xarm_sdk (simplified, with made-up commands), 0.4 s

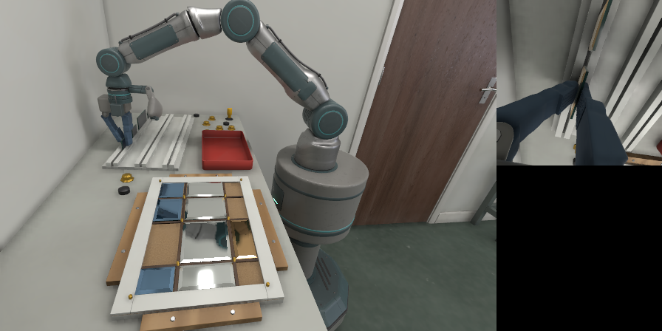R 696 -33 35, 0 0 -100, -100 7 0, 4. Base. Camera 440 808 405, -17 -86 -48, -99 15 8
arm.set_servo_cartesian([696.3, -32.5, 35.3, -180.0, 0.1, -94.0])
arm.set_gripper_position(34)
base.move(0.0, 0.0, 0.0)

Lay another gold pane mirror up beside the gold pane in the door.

arm.set_servo_cartesian([696.1, -32.1, 50.6, -180.0, 0.1, -94.0])
arm.set_gripper_position(0)
base.move(0.1, 0.0, 0.0)
